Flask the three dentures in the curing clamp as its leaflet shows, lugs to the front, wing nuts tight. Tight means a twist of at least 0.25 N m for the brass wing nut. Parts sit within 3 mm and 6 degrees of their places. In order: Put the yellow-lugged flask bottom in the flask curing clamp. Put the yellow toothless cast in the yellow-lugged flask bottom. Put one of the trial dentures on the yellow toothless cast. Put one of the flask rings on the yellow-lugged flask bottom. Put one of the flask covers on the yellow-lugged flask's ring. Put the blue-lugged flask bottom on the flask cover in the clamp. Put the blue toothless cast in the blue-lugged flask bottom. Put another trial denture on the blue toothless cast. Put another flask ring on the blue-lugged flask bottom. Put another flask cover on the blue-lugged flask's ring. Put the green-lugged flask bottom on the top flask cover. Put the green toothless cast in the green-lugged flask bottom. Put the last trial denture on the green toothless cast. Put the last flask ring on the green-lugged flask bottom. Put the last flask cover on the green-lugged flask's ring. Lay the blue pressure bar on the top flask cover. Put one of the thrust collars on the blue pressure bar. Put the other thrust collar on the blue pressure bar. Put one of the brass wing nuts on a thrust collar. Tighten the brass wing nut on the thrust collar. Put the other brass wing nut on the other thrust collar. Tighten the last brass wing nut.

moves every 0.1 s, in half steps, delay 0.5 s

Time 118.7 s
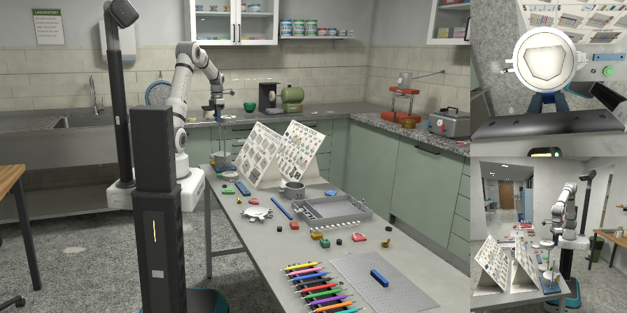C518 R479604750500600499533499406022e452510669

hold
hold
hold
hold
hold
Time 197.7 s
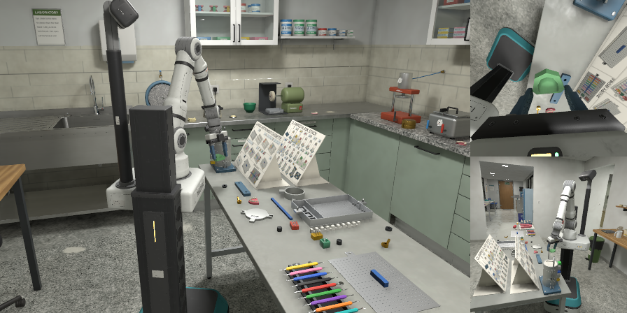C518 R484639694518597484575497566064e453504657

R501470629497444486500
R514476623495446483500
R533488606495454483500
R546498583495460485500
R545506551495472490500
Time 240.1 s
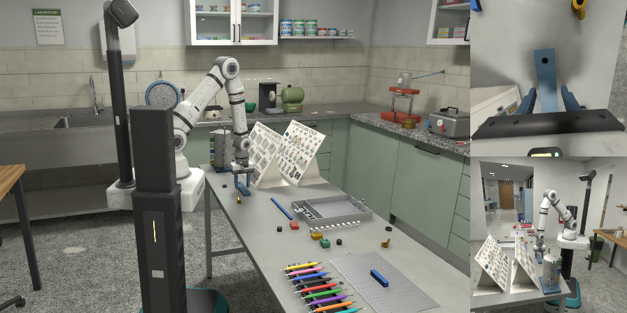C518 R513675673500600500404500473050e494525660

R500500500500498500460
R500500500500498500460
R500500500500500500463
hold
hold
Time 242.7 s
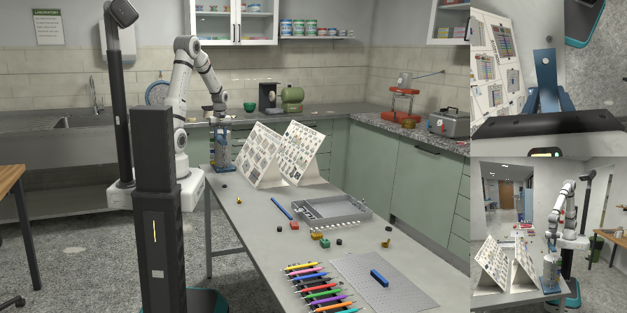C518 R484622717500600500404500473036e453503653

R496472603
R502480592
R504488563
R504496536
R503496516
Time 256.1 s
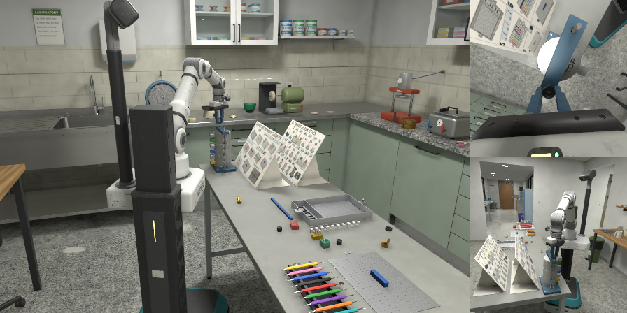C518 R481612775501600500428500431025e456527690

hold
hold
hold
R500500500
R498502499
R498504499
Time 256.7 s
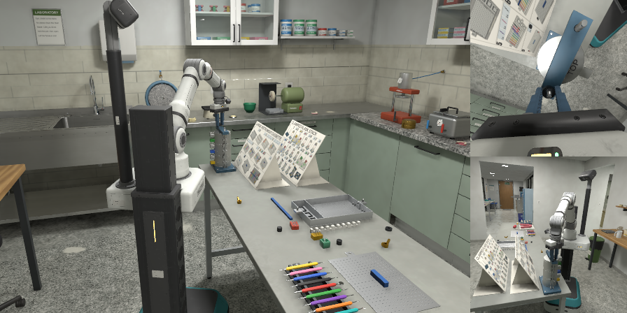C518 R482616775500600500428500431025e457529690

R499504497
R499504497
hold
hold
R500500500500500500515
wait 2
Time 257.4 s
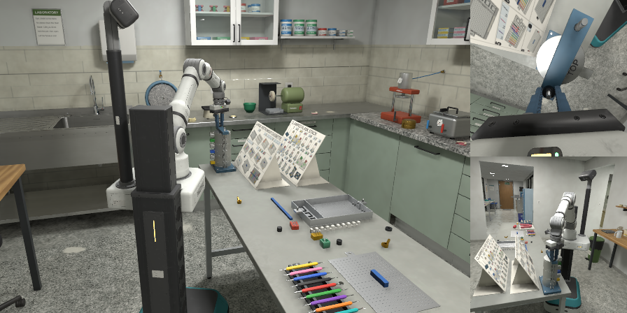C518 R481617775500600500428501431025e456528690

hold
R500488500
R500466500
R500450494500496500506
R501446481500488500500
R505450457500478500500
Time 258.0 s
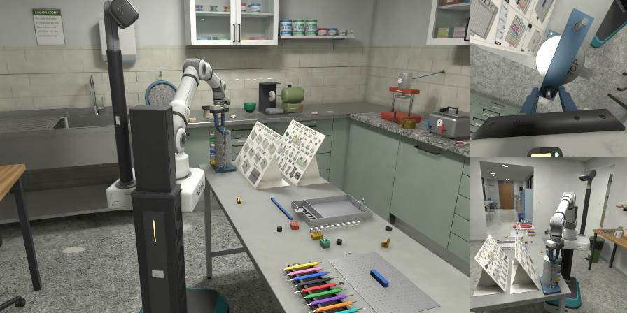C518 R481617775500600501428501431040e456528690

R509454424498464499500
R510458404498458499500
R511466402500458500500
R511478419499466502500
R508488443497476501500
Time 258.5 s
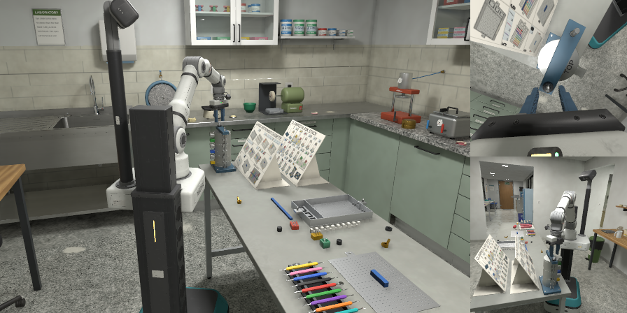C518 R481608773500600501431501428043e456525687

R503494469498486499500
hold
R501498498
hold
hold
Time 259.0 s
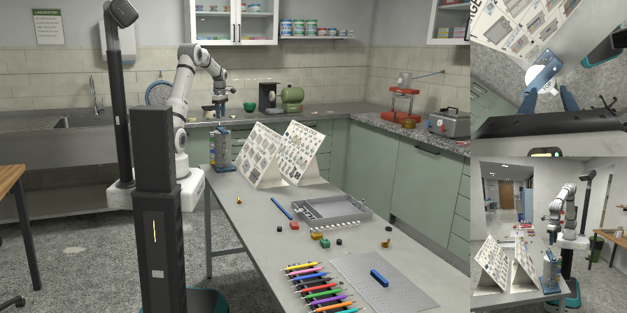C518 R484599751500600501459501409046e454510668

hold
B498500497
B491500488
B482500474
R501496492 B472501458
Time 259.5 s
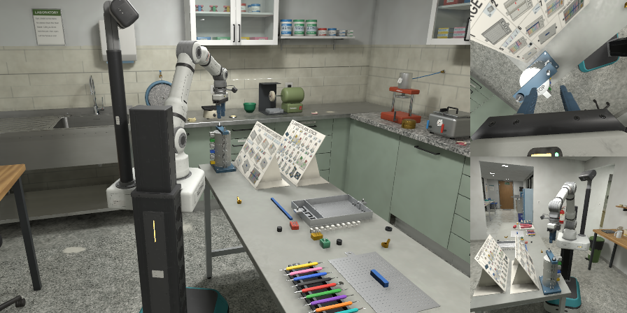C518 R485598747500600500464500407046e453508665

R502498494 B463501443
R503500497 B456501428
B450502414
B446502402
R500498498 B444502394
R500500498 B444503388
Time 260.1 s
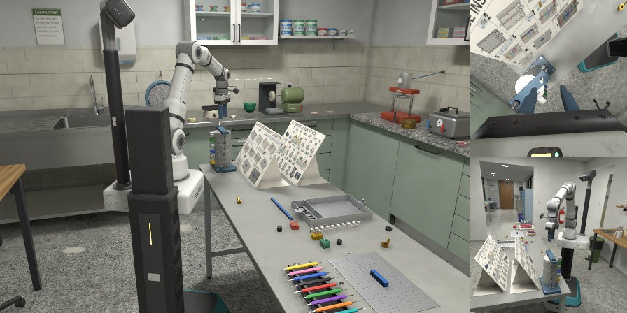C518 R489598738500600500461500408046e454508657

B446504382
R502500498500502500500 B449505384
B456503392
R502502502 B463504401
B470506416
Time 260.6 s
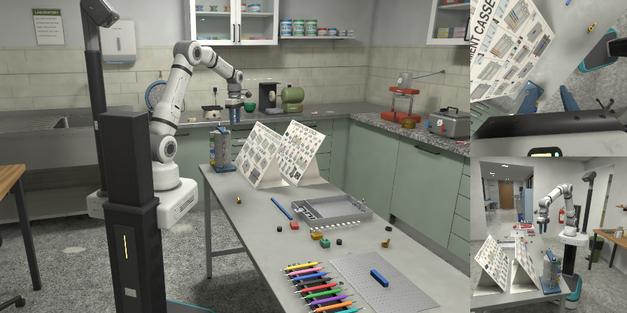C518 R506597700500600500444500417046e457508627

R495498505 B479506435
R497500507500498500500 B489504455
R505506505
hold
hold
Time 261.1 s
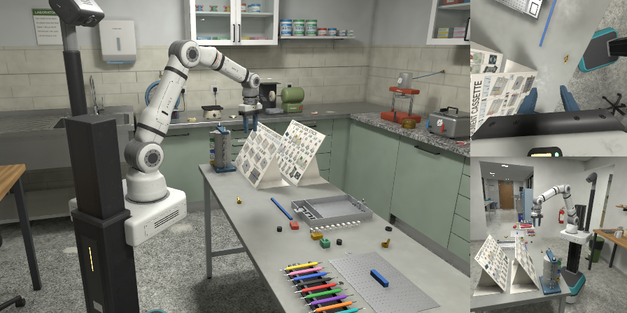C518 R524598652500600500425500434046e458508594

R500500500
R500500500
hold
hold
hold
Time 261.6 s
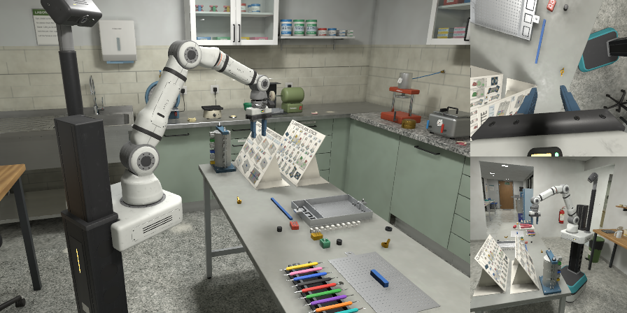C518 R530598636500600500419500441046e459509585

hold
B500500500
B502500498
B508500491
B516500480
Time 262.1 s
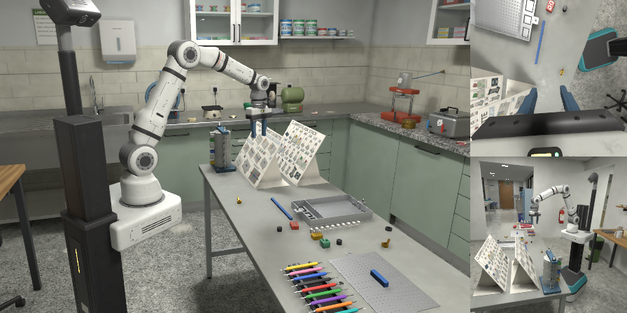C518 R530598635500600500419500442046e459509584

R502502501 B523499465
B529498448
R503500497 B535497433
B540495422
B544493414
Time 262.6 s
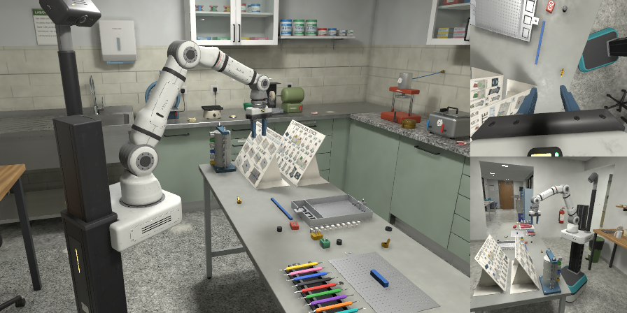C518 R530597636500600500419501442046e459508585

B547492408
B549490409
R502500499 B550487410
B547486415
B544484426
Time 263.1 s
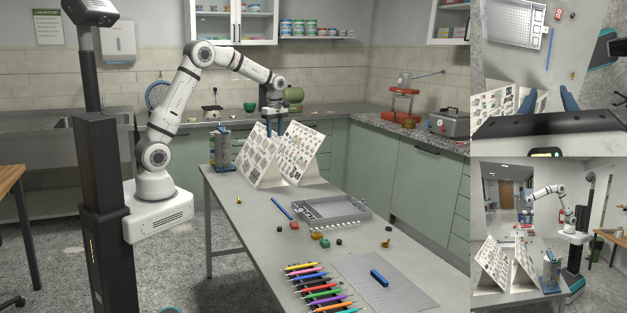C518 R551598634500600500413500451046e474508591

B541481444
B535479456
B528478463
R496498501 B522476475
B514474487
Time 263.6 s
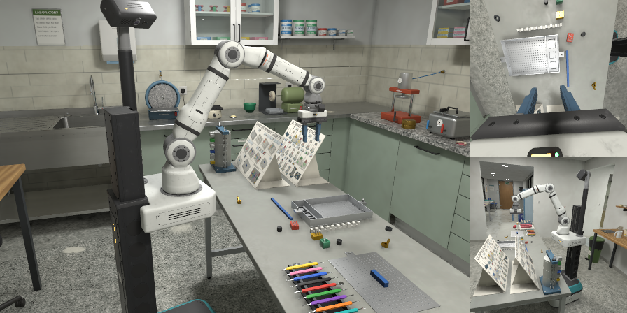C518 R587598612500600500403500477046e501509592

B506473497
R497498500
R496496502
hold
hold
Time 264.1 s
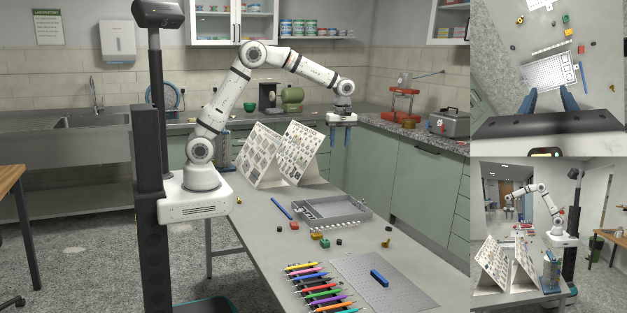C518 R609598595500600500400500495046e521509590

hold
hold
R500500500
hold
hold
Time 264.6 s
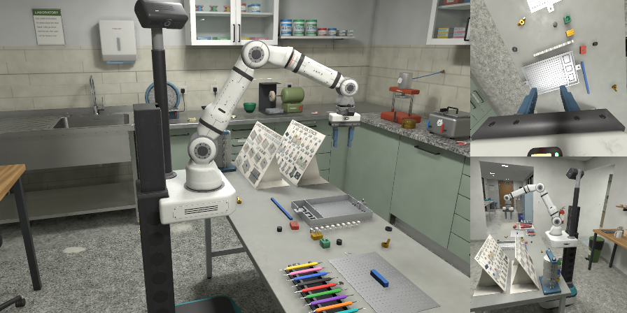C518 R610598594500600500400500496046e523508591

B500500500 E501500
E514500
E540500
E574500
E606500
E630500
E643500
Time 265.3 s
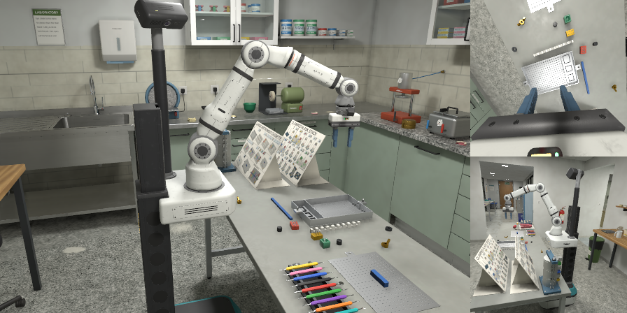C518 R610598594500600500400500496046e523509591

E642500
E627500
E601500
E566500
hold
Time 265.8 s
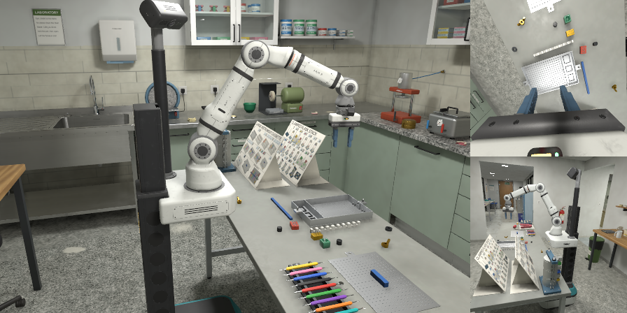C518 R610598594500600500400500496046e523509591

hold
hold
hold
hold
hold
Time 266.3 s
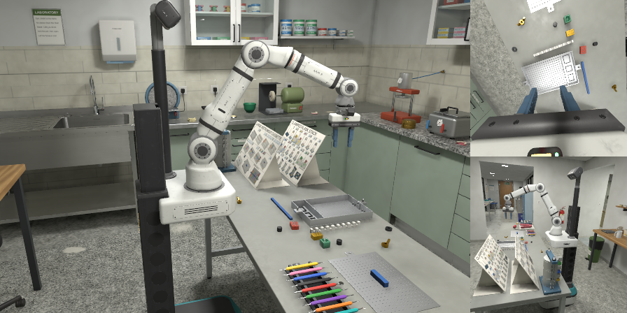C518 R610598594500600500400500496046e523509591

R515522492500502500500
R532546484500504500500
R549572474500508500500
R559588469500510500500
R564598466500510500500
R566600465500510500500
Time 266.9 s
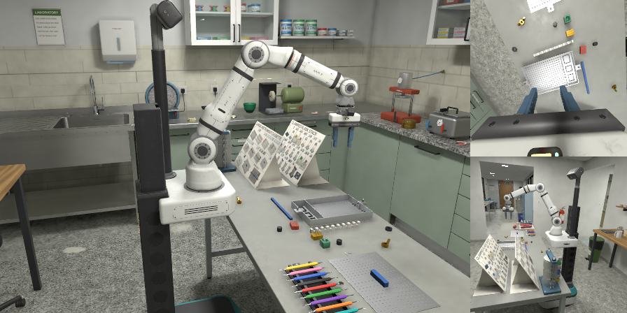C518 R610598594500600500400500496046e523509591

R566600465501510498500
R566600465501512498500
R566600465499512498500
R567600467499510498500
R566598467501510498500
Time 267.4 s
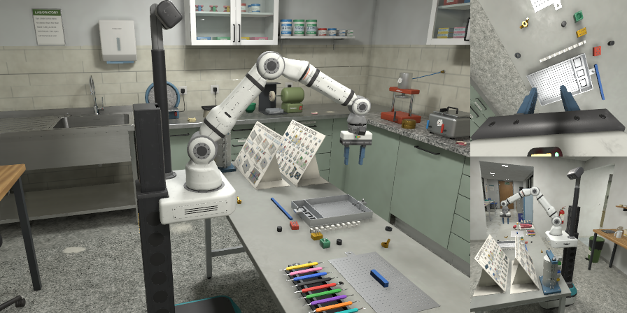C518 R623617588499600500400499503046e539520588

R564598464500510500500
R561592467500510500500
R553582473499510498500
R536560481
R522536488501504498500
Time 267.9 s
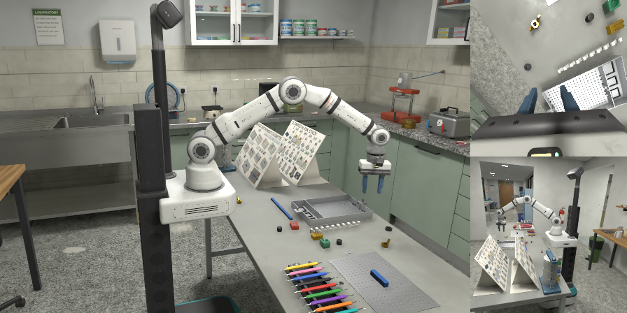C518 R641644579500600500401500513046e558543584

R512516495
hold
hold
hold
hold
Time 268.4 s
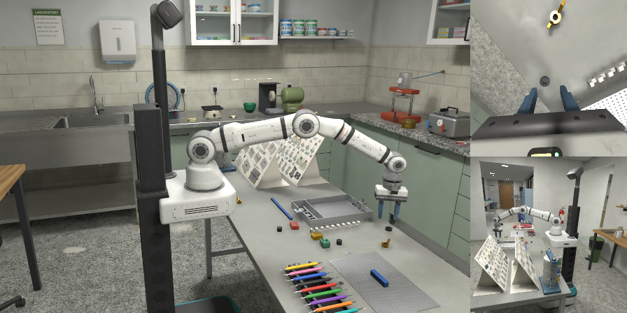C518 R655666571499600500402499521046e570573580

R499520498500500500494
R497538495
R497540495
R501526498
R500512500
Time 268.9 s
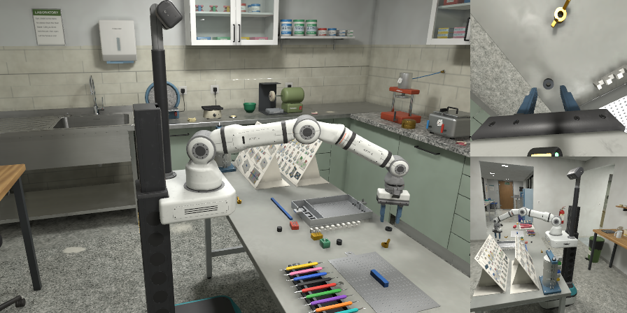C518 R657669571500600500402500522046e571576579

hold
hold
R500498500498500499460
hold
hold
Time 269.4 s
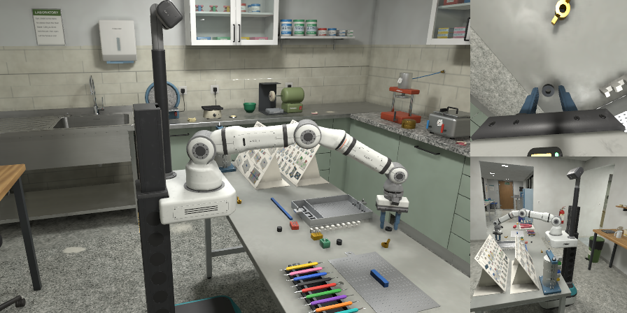C518 R657676570500600500402500522040e572581579

hold
hold
hold
hold
hold
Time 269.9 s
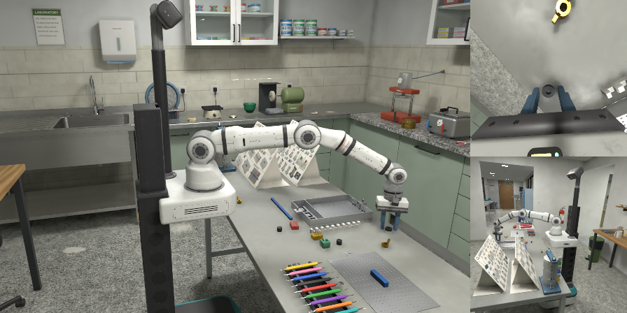C518 R657676570500600500402500522032e572581579

R498476499
R498452501
R492442508500496500500
R478450519502494501500
R455452541500488500500
R433450562500482500500
R418448579500476500500
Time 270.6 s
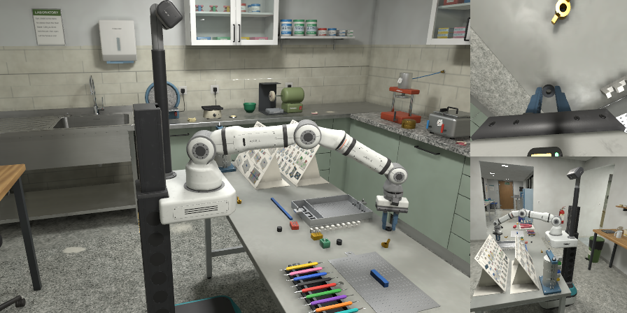C518 R657675570500600500402500522025e572580579

R410450585501474502500
R409452587499476502500
R409452589499476502500
R408454590501476502500
R410456591501476502500
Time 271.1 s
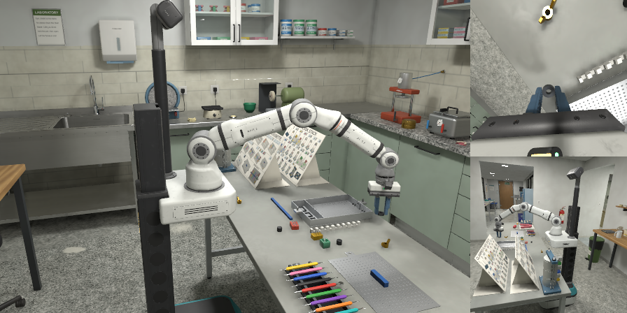C518 R648661578501600500401501513025e566558583

R410458591499474502500
R409458593499474502500
R411460593502476501500
R411462593502476501500
R411462593499476502500
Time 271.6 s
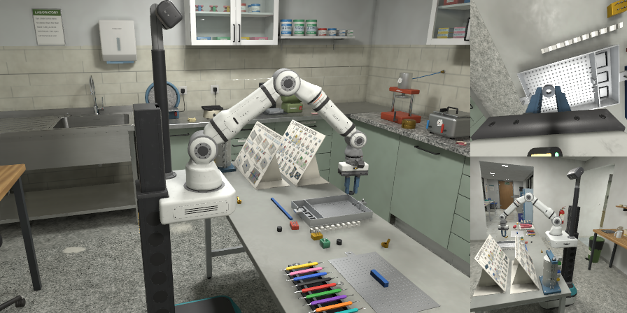C518 R623648601501600500400501490025e550532595

R411462595499476502500
R412464598501476502500
R412466598502476501500
R412466598502474501500
R412466598499474502500
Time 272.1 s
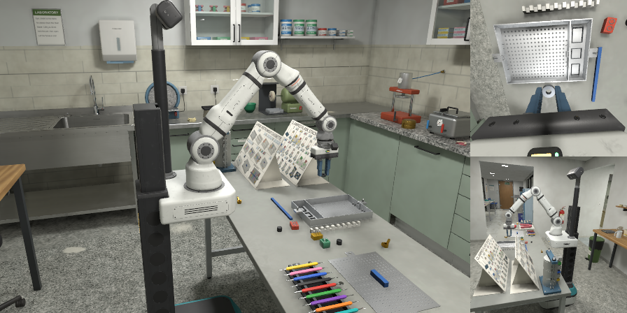C518 R599638625501600500405501468025e532517606

R414466598499476502500
R414468598501476502500
R417472597502478501500
R421472594502478501500
R421474596501478502500
